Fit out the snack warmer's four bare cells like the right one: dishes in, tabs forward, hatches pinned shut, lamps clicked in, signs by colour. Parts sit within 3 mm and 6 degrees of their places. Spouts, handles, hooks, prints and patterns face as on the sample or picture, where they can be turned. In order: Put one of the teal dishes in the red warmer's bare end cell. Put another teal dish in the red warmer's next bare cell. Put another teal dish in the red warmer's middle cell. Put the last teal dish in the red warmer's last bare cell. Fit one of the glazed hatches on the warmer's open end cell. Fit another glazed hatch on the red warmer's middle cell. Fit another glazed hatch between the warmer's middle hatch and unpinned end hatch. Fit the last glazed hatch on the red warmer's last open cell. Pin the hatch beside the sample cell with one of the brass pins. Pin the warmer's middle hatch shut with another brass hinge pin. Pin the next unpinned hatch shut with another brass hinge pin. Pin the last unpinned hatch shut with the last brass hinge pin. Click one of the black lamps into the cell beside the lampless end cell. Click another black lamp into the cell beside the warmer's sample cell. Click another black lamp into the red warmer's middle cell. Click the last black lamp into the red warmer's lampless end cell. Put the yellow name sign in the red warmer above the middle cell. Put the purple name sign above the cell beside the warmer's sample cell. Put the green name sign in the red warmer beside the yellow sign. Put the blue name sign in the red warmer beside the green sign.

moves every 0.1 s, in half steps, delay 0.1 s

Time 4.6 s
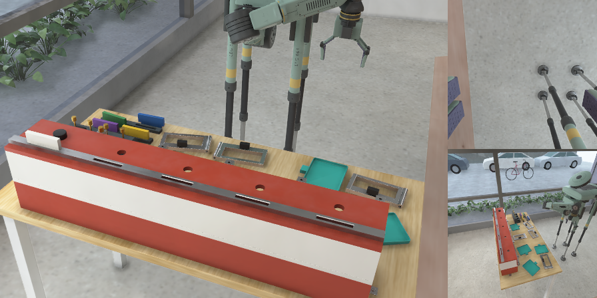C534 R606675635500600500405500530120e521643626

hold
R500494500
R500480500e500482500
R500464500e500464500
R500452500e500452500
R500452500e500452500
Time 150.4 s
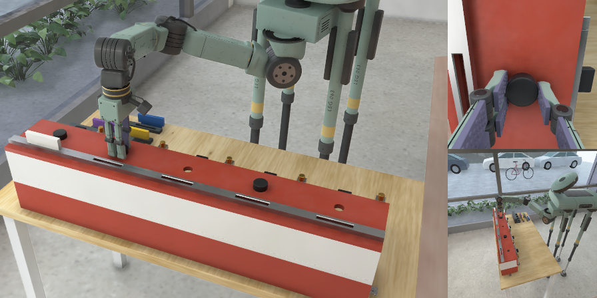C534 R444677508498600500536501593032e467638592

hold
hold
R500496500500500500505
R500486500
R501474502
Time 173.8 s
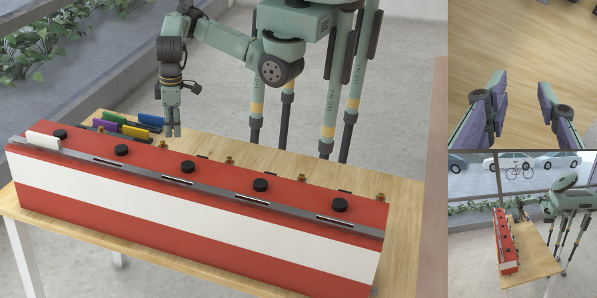C534 R468698566501600499499501600034e477650655

R414534590501530502500
R416534586501528502500
R417534585501528502500
R428530575501524502500
R437524564501520502500
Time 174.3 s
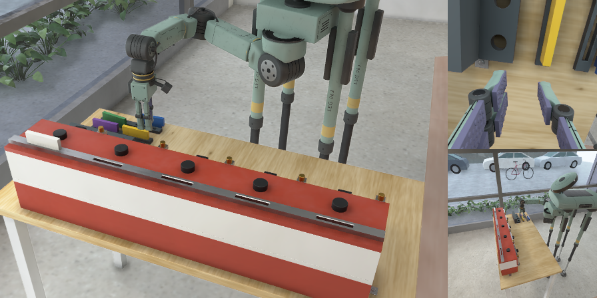C534 R446707589501600499525500597034e488657669

R456516542501514502500
R474510525501510502500
R488504511
hold
hold
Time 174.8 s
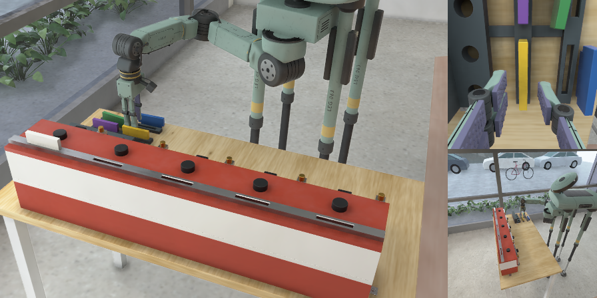C534 R436711600500600500537500593034e490659672

hold
hold
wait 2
R502500499
hold
hold
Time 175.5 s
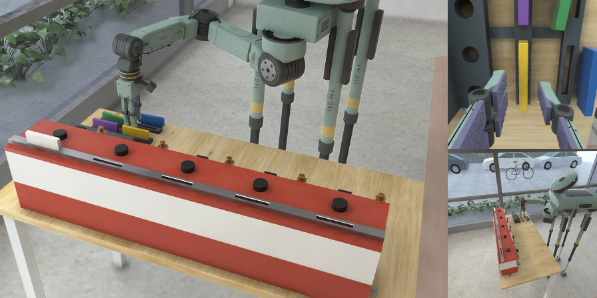C534 R436711600500600500537500593034e490659671

hold
R500508500
R500520500
R503534501
R503542501
R500536500
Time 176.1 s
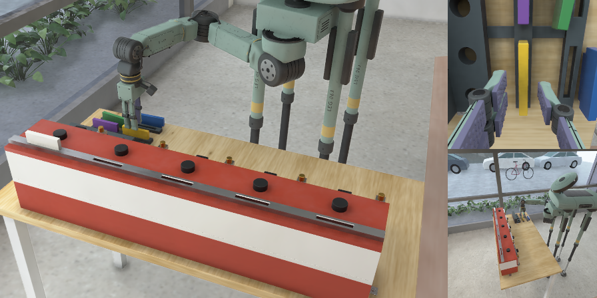C534 R436715600500600500537500593034e490661672

R500526500500500500466
R500514500
R500508500
hold
hold
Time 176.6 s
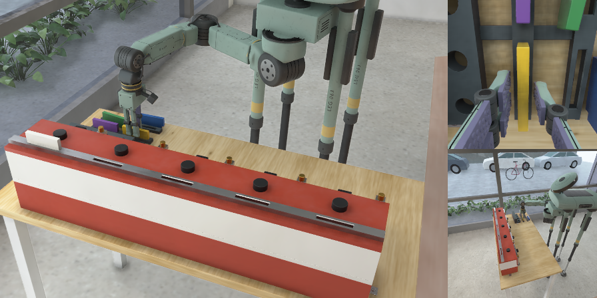C534 R436721600500600500537500593021e490663672

hold
hold
hold
hold
R500486500
